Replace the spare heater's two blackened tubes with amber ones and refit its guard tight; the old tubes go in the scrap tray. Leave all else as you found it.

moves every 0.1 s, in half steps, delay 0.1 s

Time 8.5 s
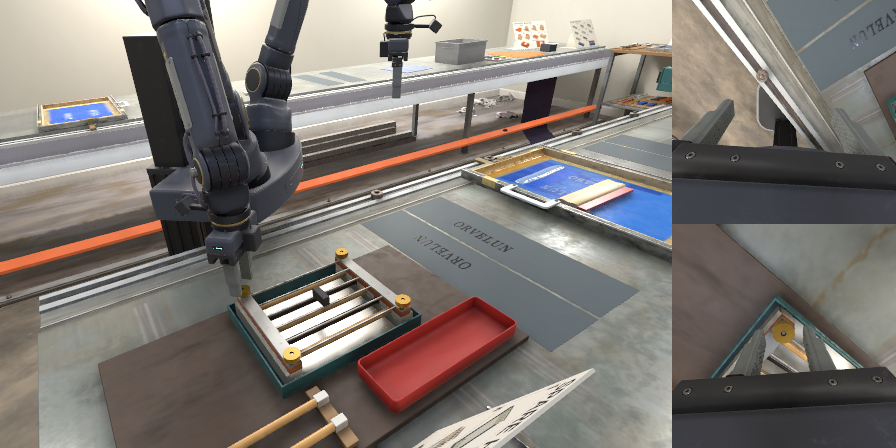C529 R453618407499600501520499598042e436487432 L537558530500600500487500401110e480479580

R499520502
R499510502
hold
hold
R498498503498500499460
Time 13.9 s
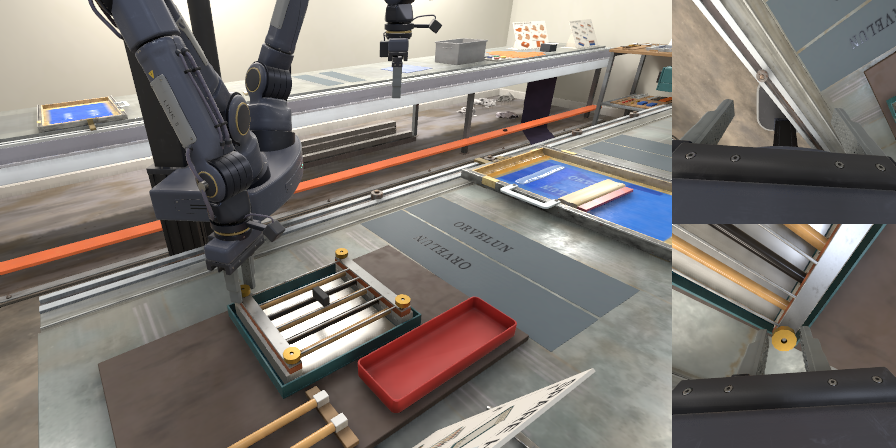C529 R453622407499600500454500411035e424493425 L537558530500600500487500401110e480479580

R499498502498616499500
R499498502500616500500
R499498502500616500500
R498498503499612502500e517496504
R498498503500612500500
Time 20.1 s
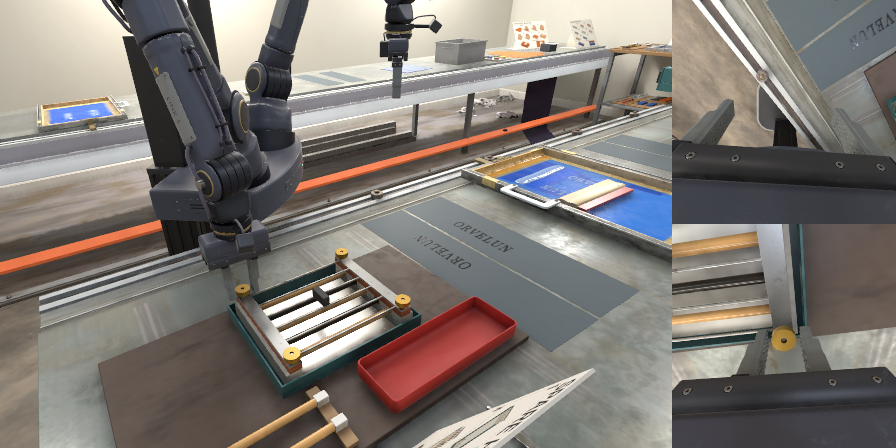C529 R453622407500600500410500457035e429491426 L537558530500600500487500401110e480479580

R497498501500616500500
R499498502500614500500
R498498503500614500500
R498498503499612502500e516498505
R499498502499612502500
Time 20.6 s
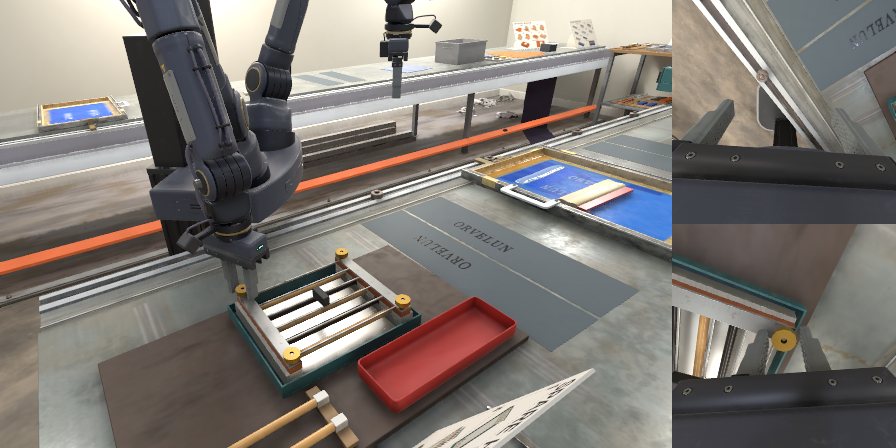C529 R453622407500600501426499567035e435490428 L537558530500600500487500401110e480479580

R499498502498608499465
R499498502498568499500
hold
hold
R498500503500490500500
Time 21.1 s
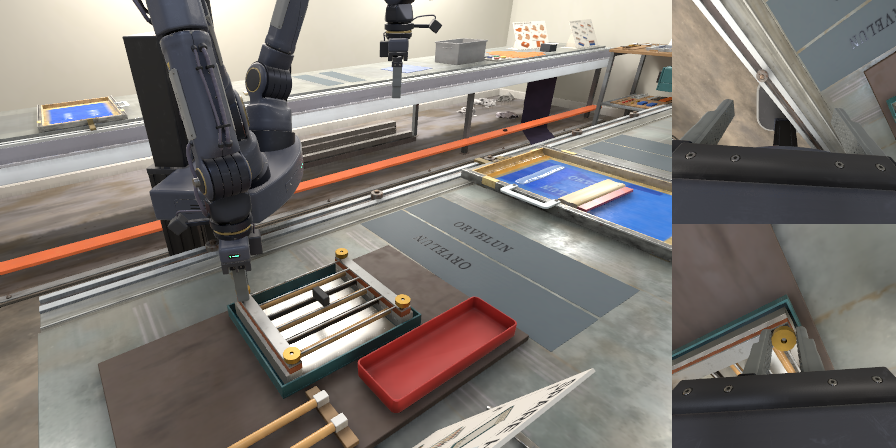C529 R453622407500600500479500598026e438489429 L537558530500600500487500401110e480479580

R498500503500450500500
R498500503500406500500
R498500503500384500500
R498500503500380500500
R498500503500382500500e472506491
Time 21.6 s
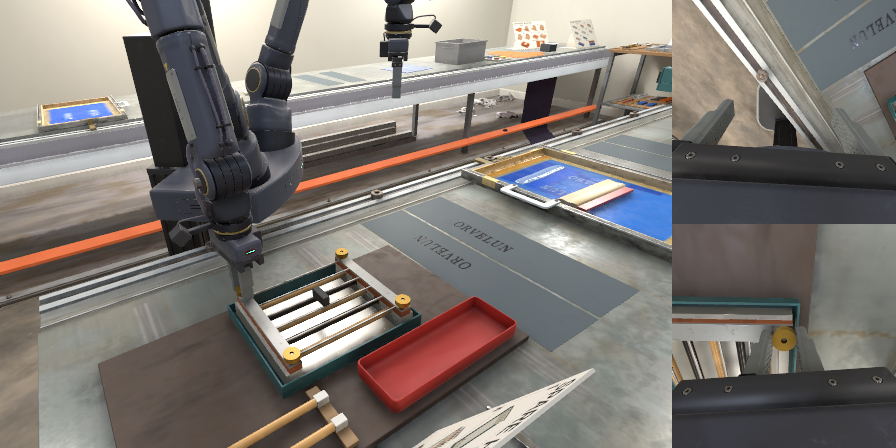C529 R453622407500600500428500569026e435489428 L537558530500600500487500401110e480479580

R498500503502378501500
R498500503502380501500
R498500503502380501500
R498500503502380501500
R498500503500380500500
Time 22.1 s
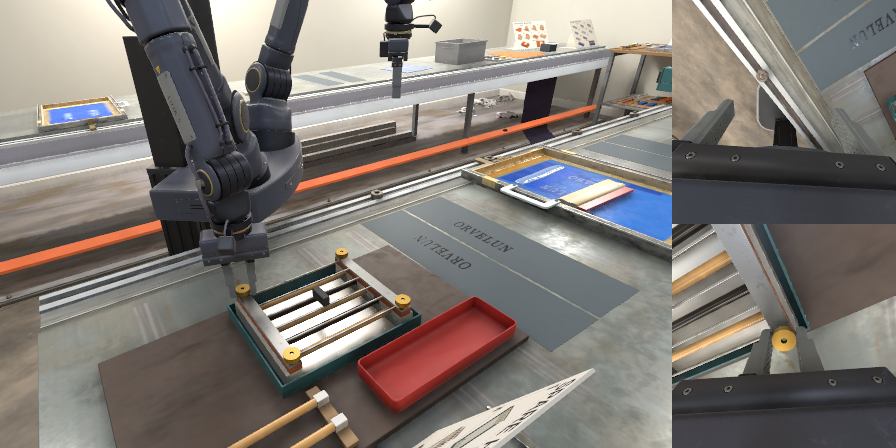C529 R453621407500600500410500456026e428491426 L537558530500600500487500401110e480479580

R498500503500380500500e472510491
R498500503500378500500
R498500503500378500500
R498500503502378501500
R498500503502378501500e470514490
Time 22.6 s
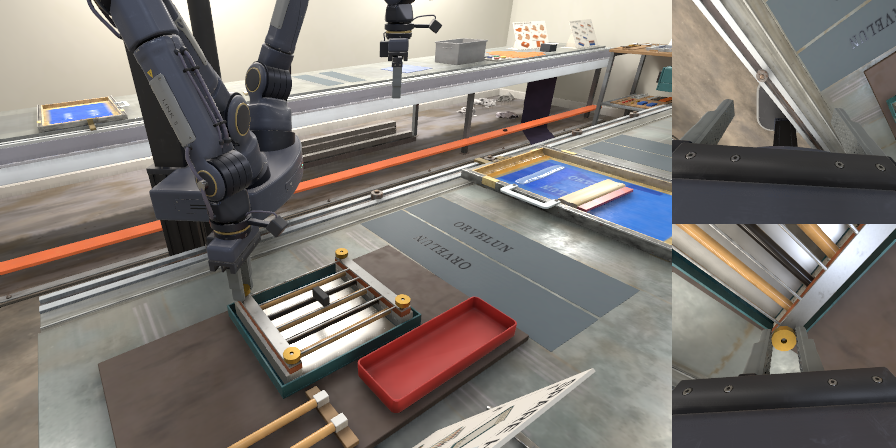C529 R453621407500600500501500400026e422493425 L537558530500600500487500401110e480479580

R498500503500380500500
R498500503501380498500
R498500503503382499500e468518491
R498500503502380501500
R498500503500382500500e466520490
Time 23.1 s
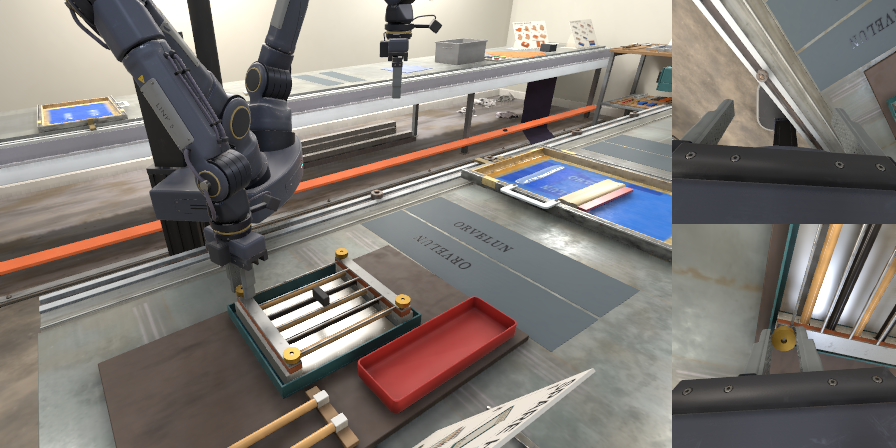C529 R453621407500600500590500457026e414497423 L537558530500600500487500401110e480479580

R498500503500380500500
R498500503500388500510e484512495
R498500503500430500509
R498500503502476501500
hold
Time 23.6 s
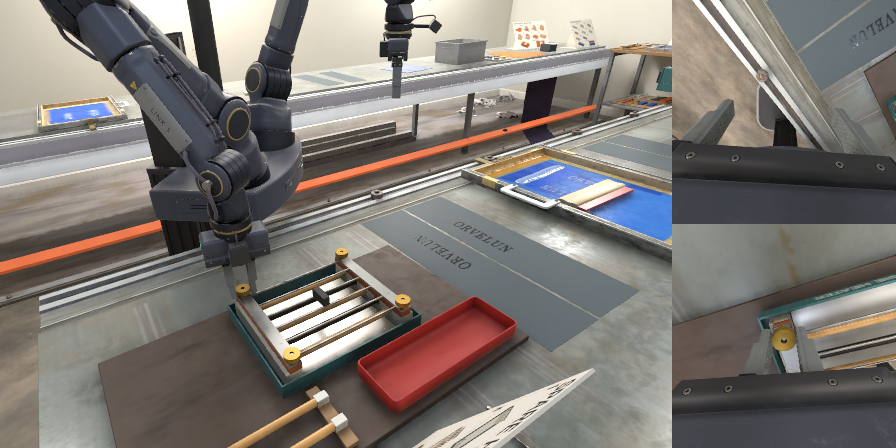C529 R453621407500600500591500542026e409499422 L537558530500600500487500401110e480479580

hold
hold
hold
hold
R499498502498548499500
R499498502498596499500
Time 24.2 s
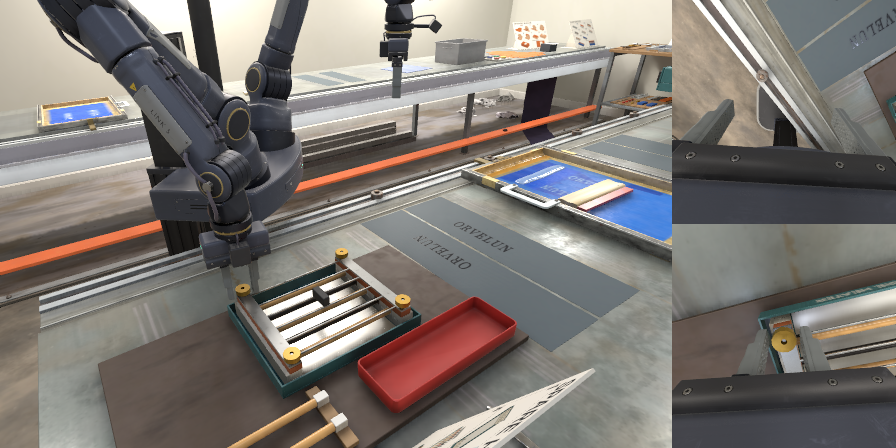C529 R453622407500600500596500529035e411499422 L537558530500600500487500401110e480479580

R498498503500612500500
R499498502500614500500
R497498501499616502500
R499498502500616500500
R499496502500614500500e522490507
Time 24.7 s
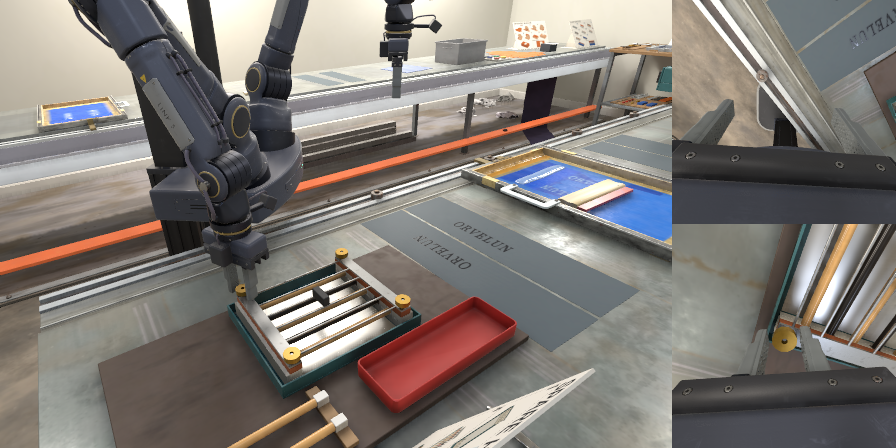C529 R453622407499600500579501438035e418495424 L537558530500600500487500401110e480479580

R498498503500614500500
R496498502499614502500
R499498502499614502500
R499498502500616500500
R499498502498612499500e515494503
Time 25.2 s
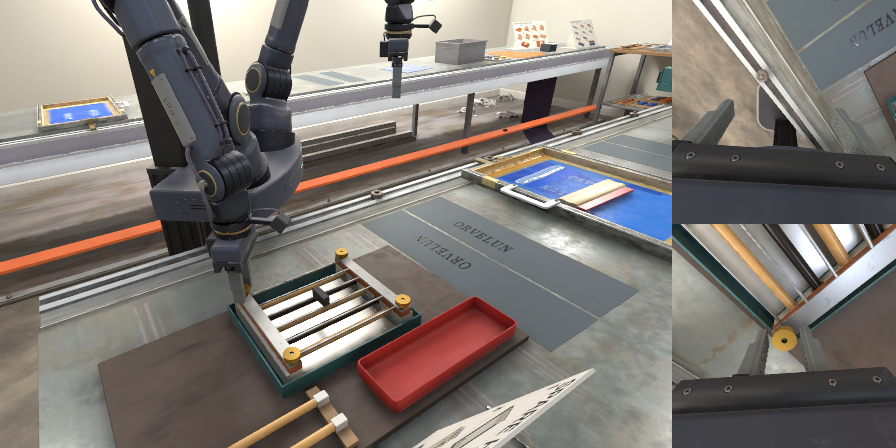C529 R453621407499600500473500404035e426492426 L537558530500600500487500401110e480479580

R499498502500614500500
R498498503500612500500
R499498502500614500500
R498498503500614500500
R499498502500614500500
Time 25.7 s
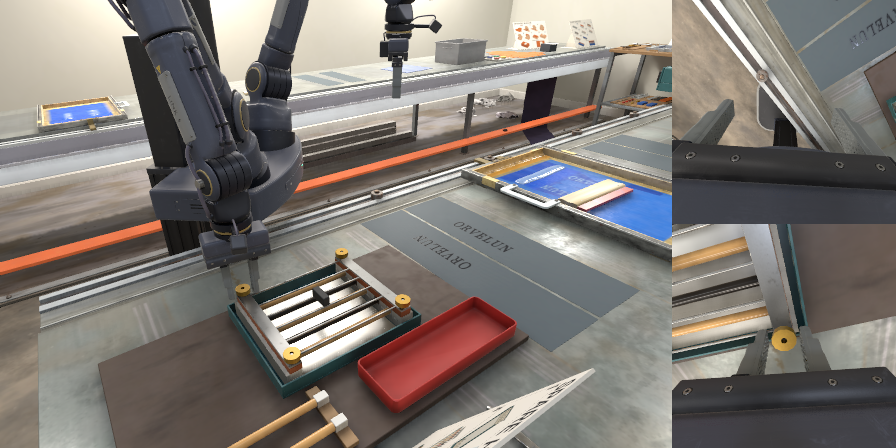C529 R453621407500600501406500467035e430490427 L537558530500600500487500401110e480479580

R499498502497614501500
R497498501497614501500e516498505
R498498503500614500500
R498500503500616500500
R499498502500606500465
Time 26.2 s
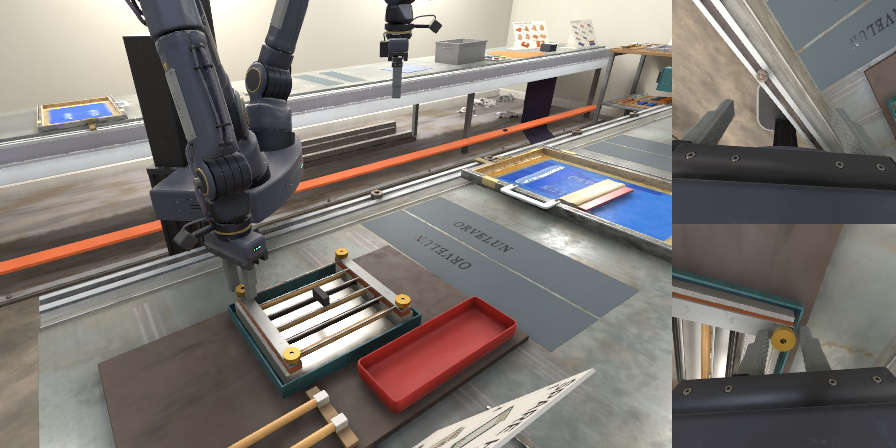C529 R453621407499600500434499575035e437489428 L537558530500600500487500401110e480479580

R499498502500566500500
R499498502498524499500
hold
hold
hold
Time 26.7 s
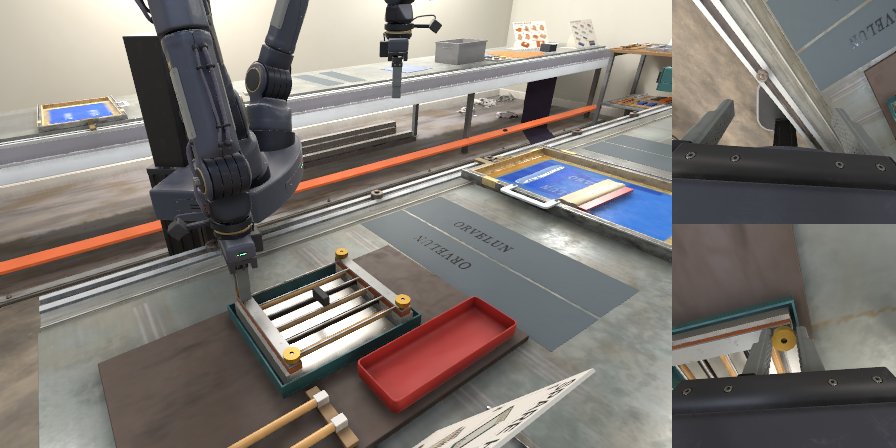C529 R453621407500600500459500591026e438489429 L537558530500600500487500401110e480479580

R498498503500492500500
R498498503500450500500
R498498503500406500500
R498498503502382501500
R498498503502378501500e474506493
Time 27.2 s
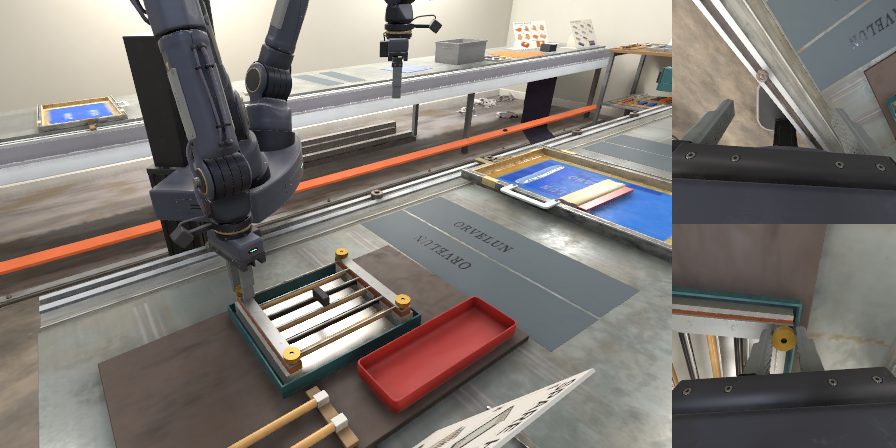C529 R453621407500600500422500562026e437489429 L537558530500600500487500401110e480479580

R498498503500382500500
R498498503500382500500
R498498503502380501500
R498498503502380501500
R498498503500378500500
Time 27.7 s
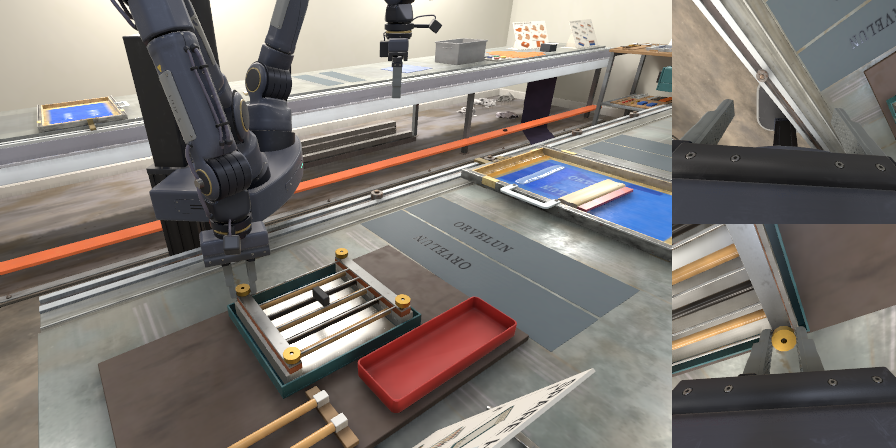C529 R453621407500600500410500457026e431490427 L537558530500600500487500401110e480479580

R498498503500382500500e472508491
R498498503502382501500
R498498503502382501500
R498498503500378500500
R498498503500382500500
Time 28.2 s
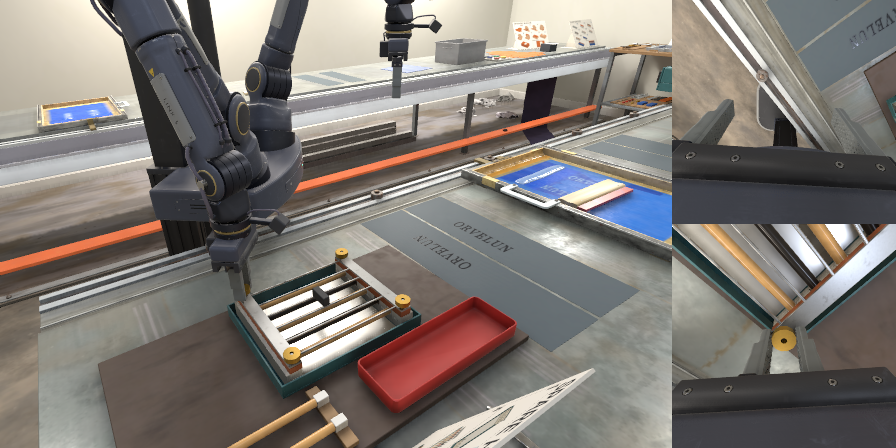C529 R453621407500600500499500400026e425492425 L537558530500600500487500401110e480479580

R498498503500380500500e469514492
R498498503502382501500
R498498503502378501500
R498498503501380498500
R498498503503378499500
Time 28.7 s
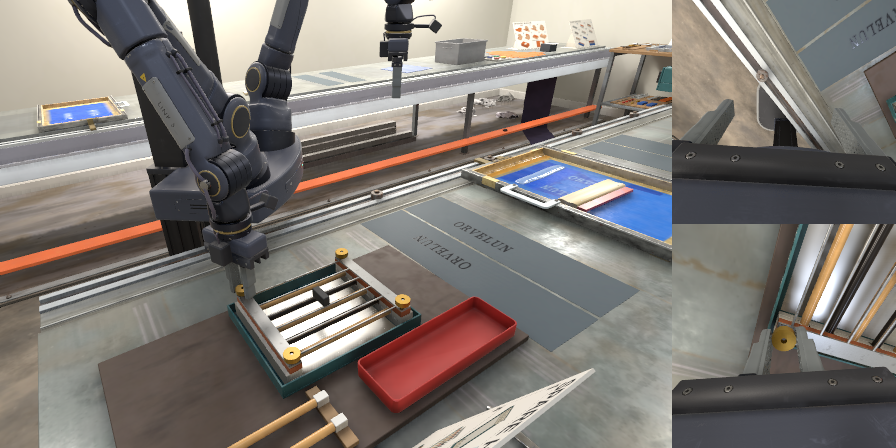C529 R453621407500600500594500466026e416495424 L537558530500600500487500401110e480479580

R498498503502382501500e466520490
R498498503500382500500
R498498503500388500500
R498496503500430500500
R498492503500474500500
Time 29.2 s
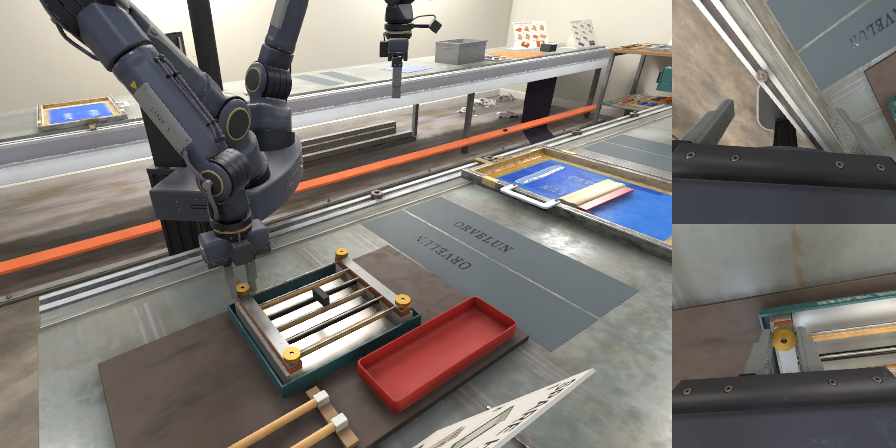C529 R453621407499600500583501556026e410499422 L537558530500600500487500401110e480479580

hold
hold
hold
R497472501500504500500
R496450499500512500500
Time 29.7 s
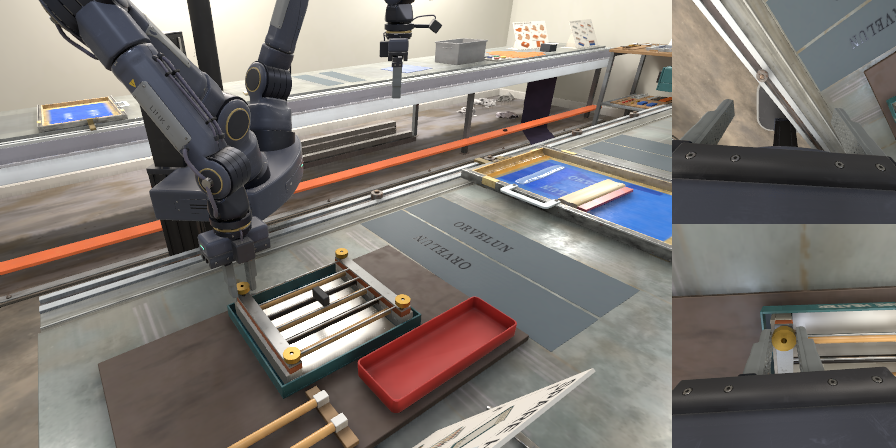C529 R453620407500600500581500559026e409499423 L537558530500600500487500401110e480479580

R488446492500548500500e524448554
R481454481500586500500e555444555
R478468471500604500500e567454544
R479484470498606499500e551476521
R477496469498608499500e527494503
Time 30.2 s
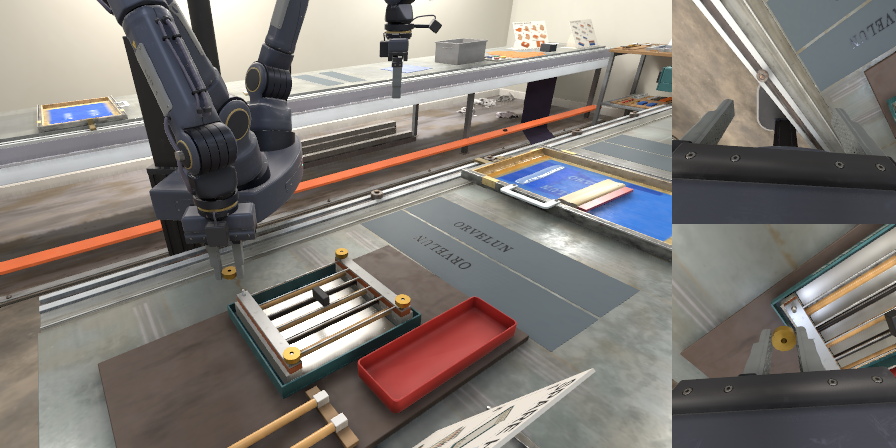C529 R449609402500600500599501489026e421485436 L537558530500600500487500401110e480479580

R476506470498610499500e509506489
R476524475498604499500
R478544476500594500500
R485566486500556500500
R493580496499522502500
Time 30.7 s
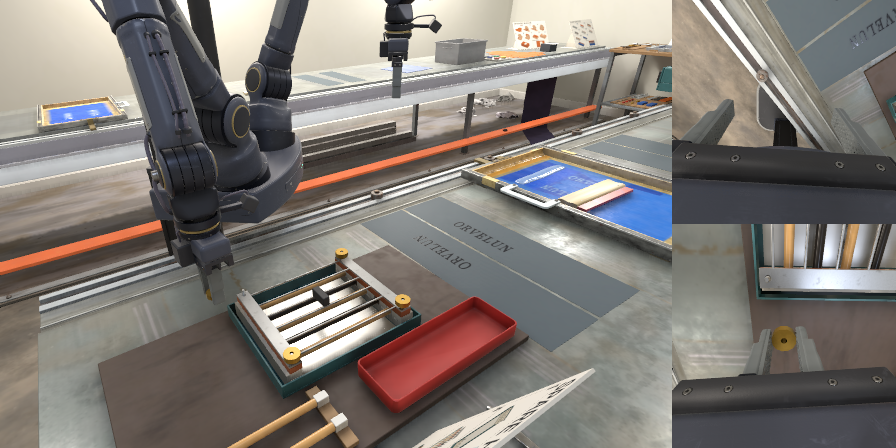C529 R444616395500600500560500420026e422489430 L537558530500600500487500401110e480479580

R499576502
R501562503
R499544504
R498528503498500499512
R499512502
